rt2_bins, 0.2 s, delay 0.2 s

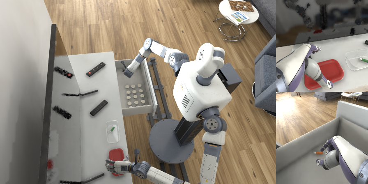R 295 -678 93, 39 -49 -78, -86 -50 -12, 17, tips 15 24 125, 15 70 125, 7 43 74, -9 40 66, -21 39 60. L 580 160 312, 9 -58 -81, -99 4 -14, 96, tips 15 19 119, 21 -111 122, 4 -113 121, -12 -114 118, -28 -111 98. Base. Camera 614 446 1568, -21 -49 -85, -95 31 6

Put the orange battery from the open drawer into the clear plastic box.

0 128 128 128 128 128 128 208 128 128 128 128 128 128 128 128 128 128 128 128 128 128 128 128 128 128 128 128 128 0 128 128 128 128 128 128 128 128 128 128 128 128 128 128 128 128 128 128
